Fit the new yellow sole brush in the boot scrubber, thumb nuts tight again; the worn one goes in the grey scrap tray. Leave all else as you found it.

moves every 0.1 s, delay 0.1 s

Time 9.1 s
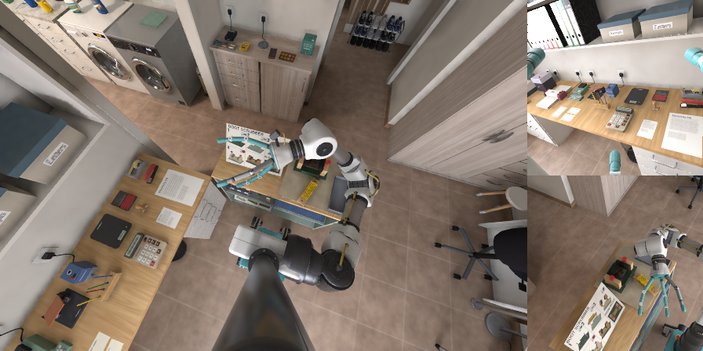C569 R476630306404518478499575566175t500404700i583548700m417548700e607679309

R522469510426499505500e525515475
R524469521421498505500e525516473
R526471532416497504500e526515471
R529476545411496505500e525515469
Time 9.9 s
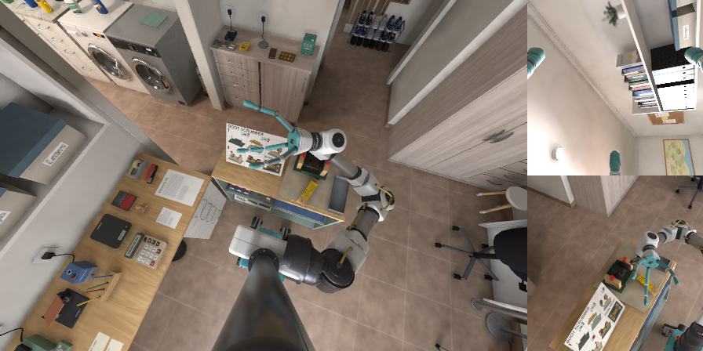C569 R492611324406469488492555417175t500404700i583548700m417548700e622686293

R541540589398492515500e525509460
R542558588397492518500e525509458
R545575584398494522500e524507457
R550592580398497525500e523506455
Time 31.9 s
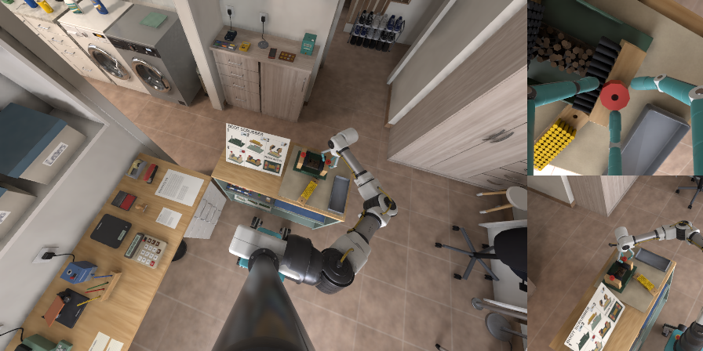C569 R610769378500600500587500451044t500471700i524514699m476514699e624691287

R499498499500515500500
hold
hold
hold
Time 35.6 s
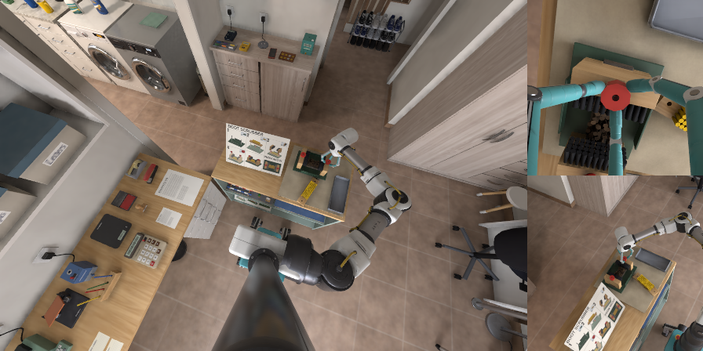C569 R610769378500600501451501413030t500480698i518511699m482512698e628676289

hold
R498498499500485500500
hold
hold
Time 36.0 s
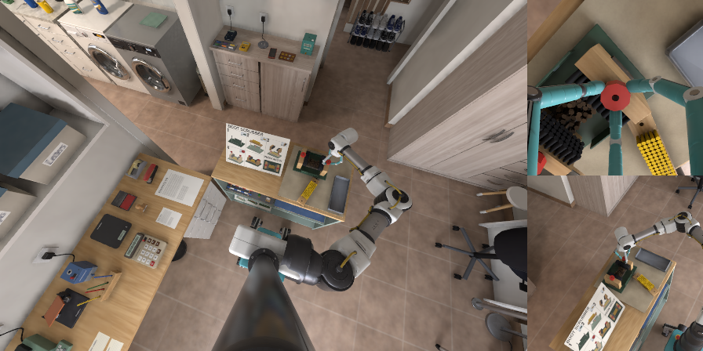C569 R610768378501600501498501400030t500480699i518511699m482511698e628676289

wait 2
Rt500515496i480488493m519488493
R498498499500501500500t500505499i493496498m507496498
Rt500499500i501500500m499500500
R498498499500505500500t500499500i501501500m499501500
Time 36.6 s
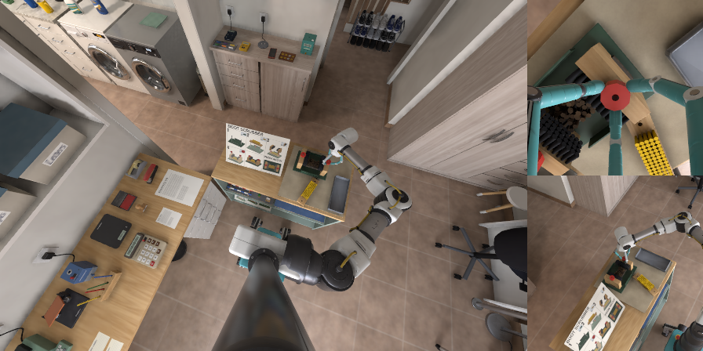C569 R610768378500600500499500400031t500479699i519511699m481512699e627676290

R498498499500524500500t500499500i501501500m498501500e500499500
R499498499501547500500t500498500i501501500m498501500
R499498499501565500500t500497500i502502500m497501500
R499499499501574500500m499501500
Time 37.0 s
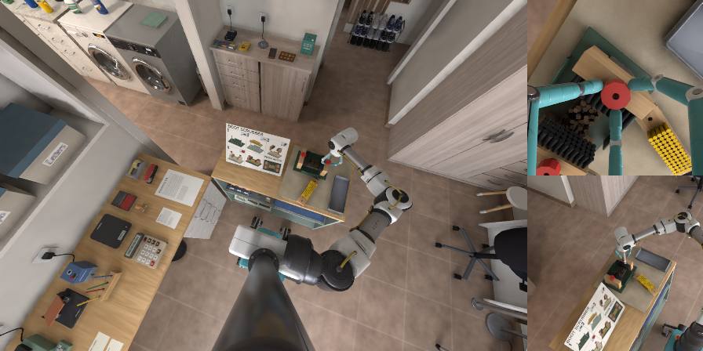C569 R610768378500600500472500404037t500476699i522512699m479513699e628675290

R499499499500577500500t500498500m499501500e498506500
R499499499500579501500t500498500i501501500m499500500
R499499500500579501500t500498500m498500500
R499499499500580501500i501500500e499506499
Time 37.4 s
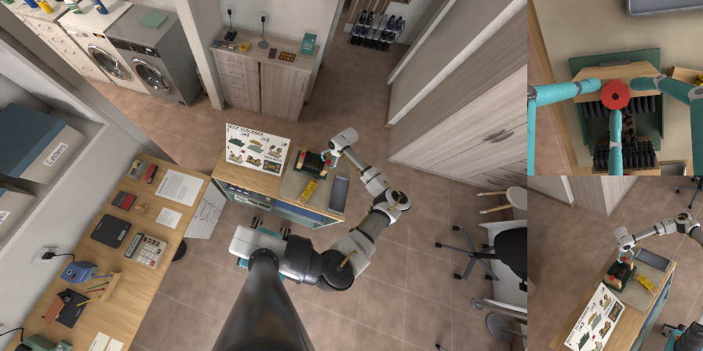C569 R610768378500600501412500453041t500473699i523514699m477514699e628677289

R499499499500580500500i501500500
R499498499500580500500
R498498499500579500500
R498499499501579500500e499507498
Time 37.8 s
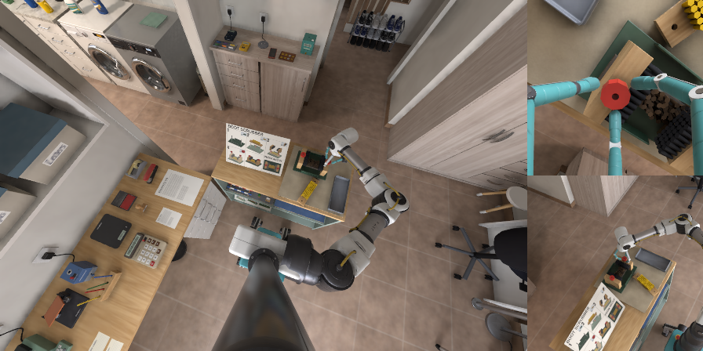C569 R610768378500600500406500534043t500472699i524514699m476514699e627679289

R498499499501579500500
R499499499501580500500
R499498499500580501500
R499499499500580501500e498507499
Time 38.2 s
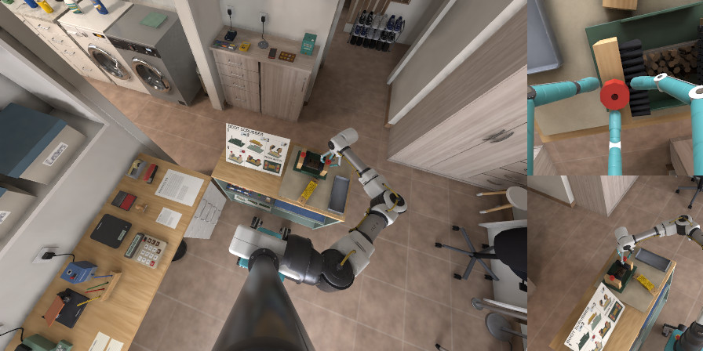C569 R610768378501600501462500592043t500472699i524514699m476514699e627682288

R499498500500580501500
R499499500500579500500
R498499499501579500500
R498499499501579500500e498510497
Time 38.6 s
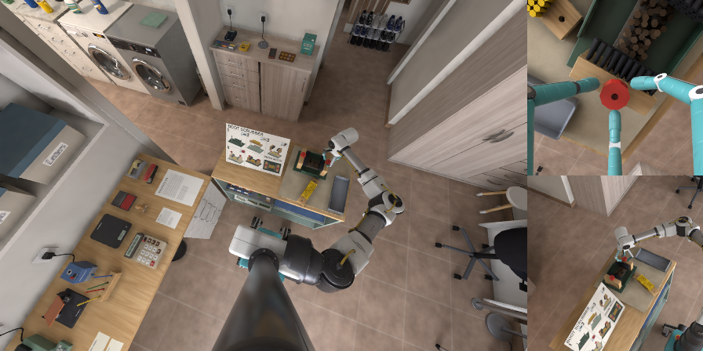C569 R610768378500600500543500590043t500472699i524514699m476514699e626684288

R498498499501580500500
R499498499500580500500
R498499499500580501500e496510500
R498499500501579500500
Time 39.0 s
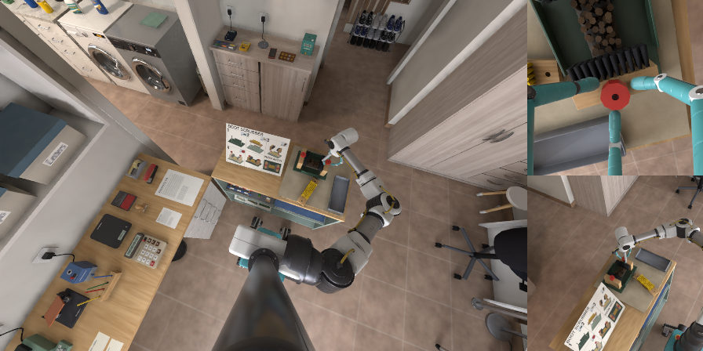C569 R610768378500600500596500529043t500472699i524514699m476514699e626687287

R499499499501579500500
R499499499501576500500
R499498499500557500500
R499499499500534500500e498503500
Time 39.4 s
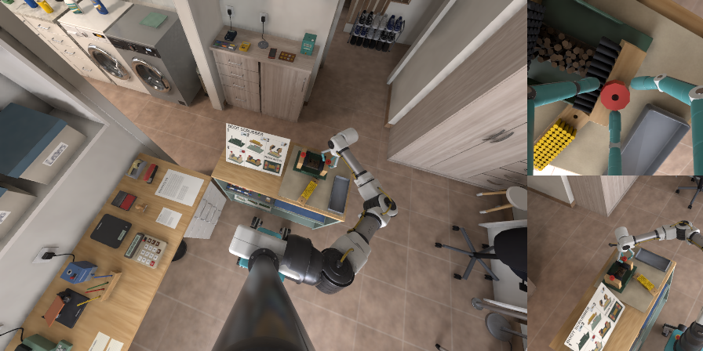C569 R610768378500600501587500451043t500472699i524514699m476514699e624691287

hold
hold
hold
hold
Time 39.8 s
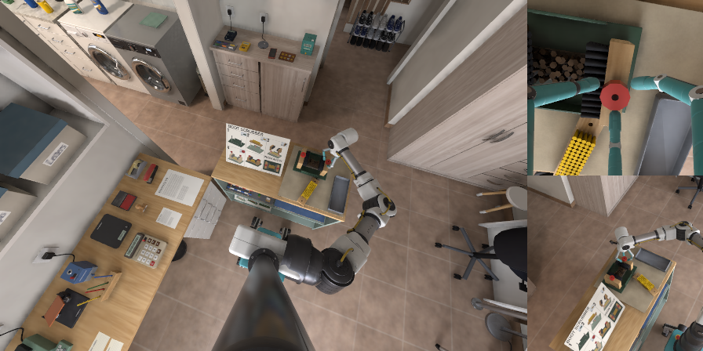C569 R610769378500600500575500434043t500472699i524514699m476514699e624692287

Rt500502500i498499500m501499500
R498498499500499500500t500504500i496498500m503498500
Rt500504500i496498500
R498498499500498500500t500504500i496498500m503498500
R499499499500497500500t500504500i497498500m503498500
R499499500500492500500m503499500
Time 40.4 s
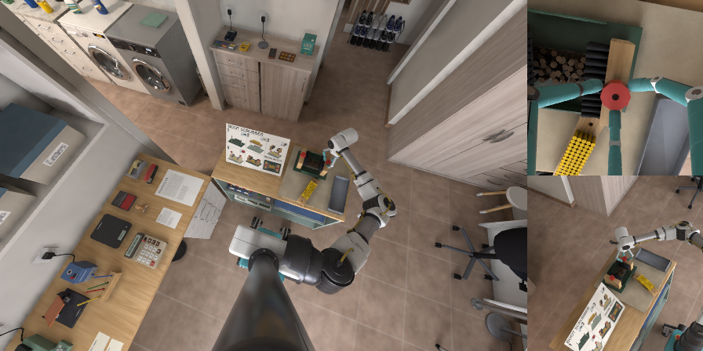C569 R610768378500600500576500435035t500477699i520512699m479512699e624692287

R499499499500474500500t500503499i494497498m504498499
R499499499500452499500t500510497i486491495m513493496
R499498499500435499500t500515495i481487493m519490493
R498498499500426499500e504489502
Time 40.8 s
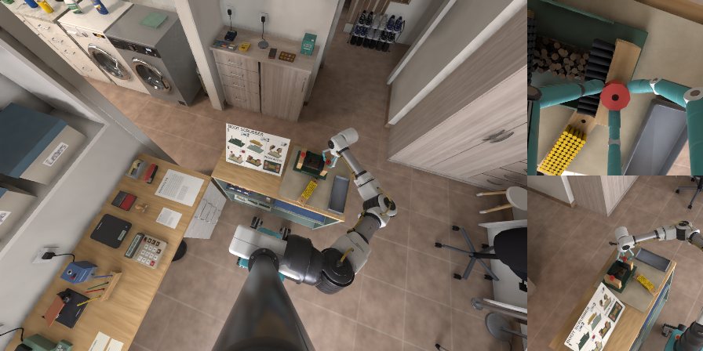C569 R610769378500600500588500452031t500479699i518512699m480510699e624691287

R499498499500423500500m518492494
R499498499499422500500i483488494
R499498499499421500500t500513496e503488503
R499498500500421499500
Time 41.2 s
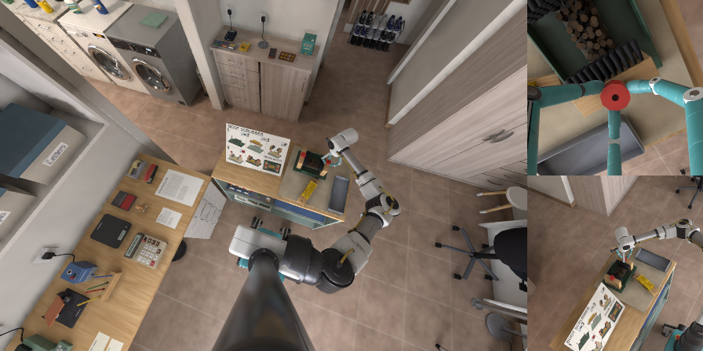C569 R610768378500600501596500528030t500479699i518511699m481510699e626688287

R499498500500421499500
R499498500500421499500
R499498500500421499500e502489503
R499498500499421499500
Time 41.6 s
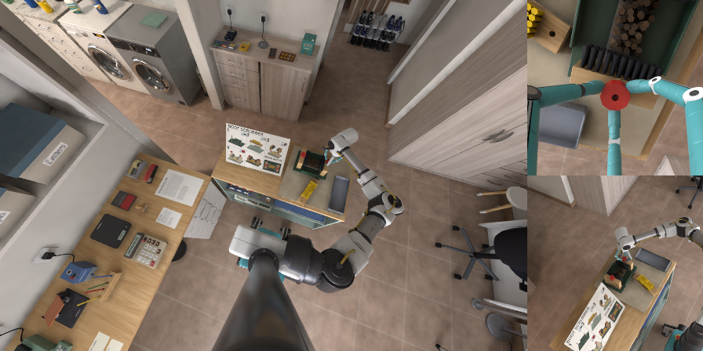C569 R610768378500600501545499589030t500479699i518511699m481510699e626685288

R499498500499421499500t500516495i481486492m521491493
R499498500499421500500t500518494i478485491m524489491
R499498500500420500500t500519494i477484490m525488491
R499498499500420500500t500521493i475484489m525488490e502491502
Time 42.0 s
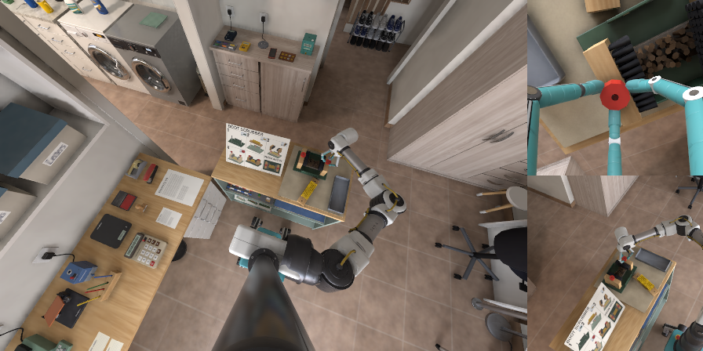C569 R610768378501600500465500594029t500479699i518510699m482510698e627682288

R498498499500420499500
R498498499500421499500m525487490
R498498500500421499500t500513496i483488493m517492494
R498498499500421499500e501493501
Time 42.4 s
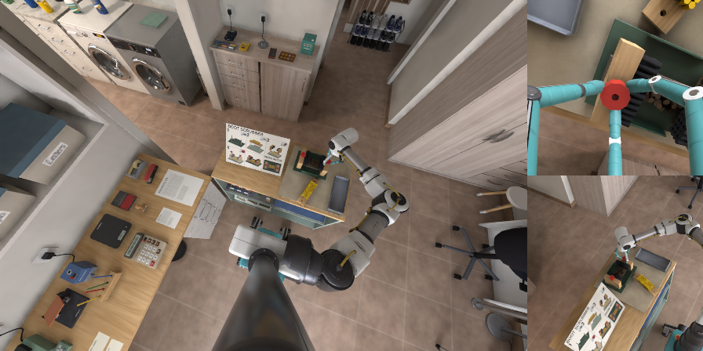C569 R610768378500600501407500537029t500479698i518510699m482510698e627679288

R498498499500421499500
R498498499500421499500
R498498499499421499500
R498498499500421499500e500493503
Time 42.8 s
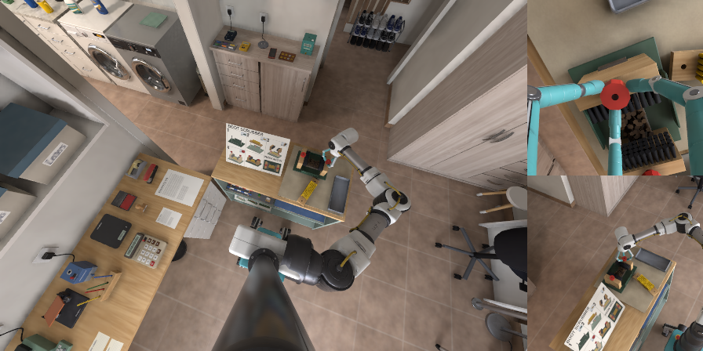C569 R610768378500600501410500457030t500479698i519510699m482510698e628678289

R498498499500421499500
R499498499500424499500
R499498499500443499500
hold
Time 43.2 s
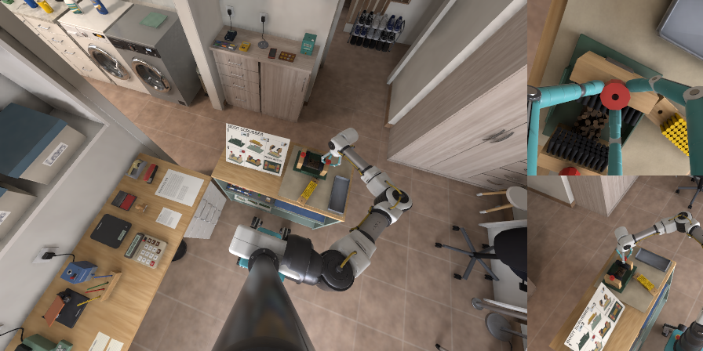C569 R610768378500600501470501405030t500479698i519510699m482510698e628676289

R499498499500485500500
Ri482489493m516491494
hold
hold
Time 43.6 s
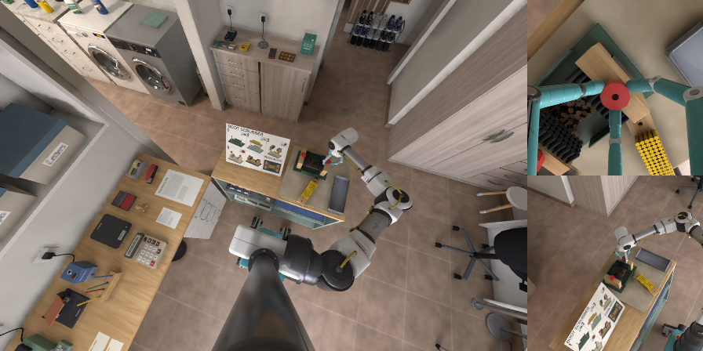C569 R610768378500600500499500400030t500479698i519510699m482510698e628675289

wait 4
R499497499
hold
hold
Rt500507498i491494497m509495497
R499497499500501500500t500501500i500500501m501500500
Rt500499500i501500500m499500500
R499498499500505500500t500499500i501501500m499501500
R499498499500524500500t500498499i502501499m499501499
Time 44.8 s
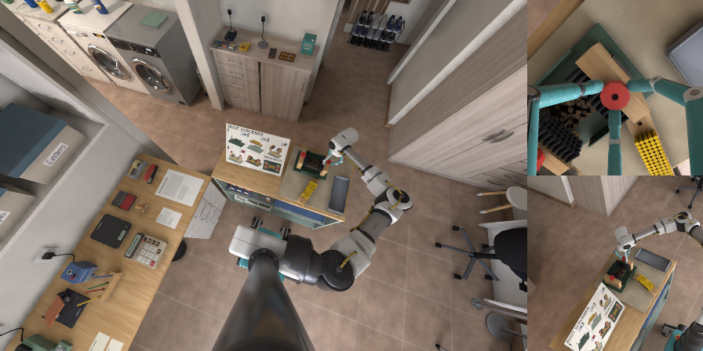C569 R610768378500600500498500400033t500477699i520511700m480511699e628675289

R499499499500547500500t500498500m498501500e499502501
R499499499500565500500t500497500i502501500m498501500
R499499499500574500500t500499500
R498499499501577500500t500499500i502501500m499501500
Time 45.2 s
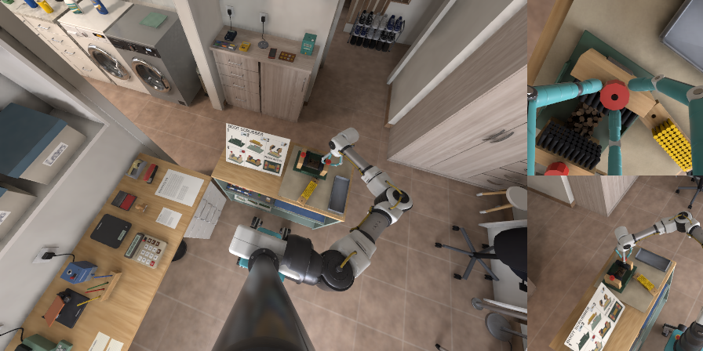C569 R610768378500600500463500407038t500475699i522512699m478512699e628676289

R498499499501579500500t500499500i502501500m499501500e499506500
R498498499501579500500t500498501m499501501
R498498499500580501500t500498501m499501501
R498499499500579501500
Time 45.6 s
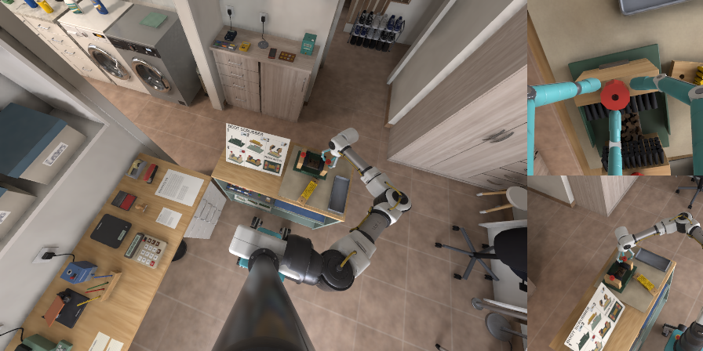C569 R610768378501600501407501463041t500473699i524513699m477513699e628677289

R499499500500580501500i501501500e498507500
R499499500500580500500
R499499499500580500500
R498499499500579500500
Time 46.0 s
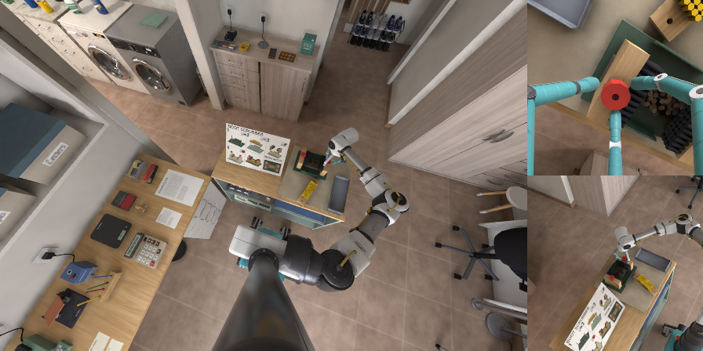C569 R610768378500600500410500544044t500472699i524514699m476514700e628679288

R499498499501579500500e499507499
R499498499501579500500
R499499499501580500500
R499499499501580501500
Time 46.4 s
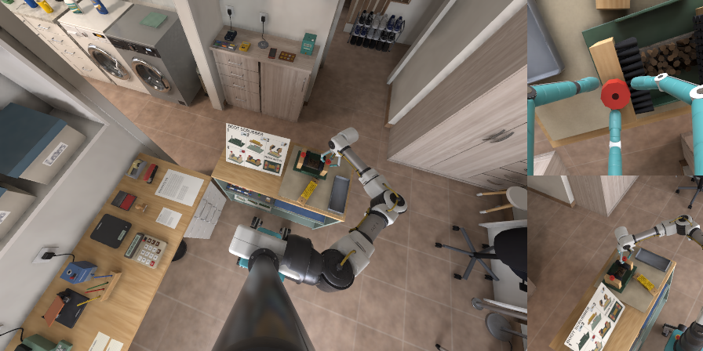C569 R610767378501600500471500596044t500472699i525514699m476514700e627682288

R499498500501580501500e498508498
R499498499500579501500
R498499499500579501500
R498499499500579500500
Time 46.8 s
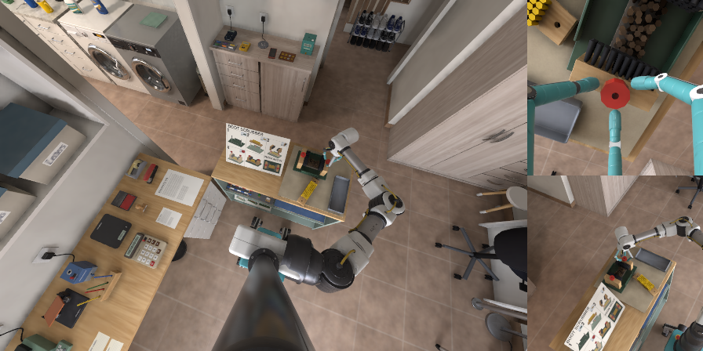C569 R610768378500600501552499586044t500472699i525514699m476514700e627684287

R498499499500580500500e497509499
R498499499500580500500
R499498500501580500500
R499498500501579500500
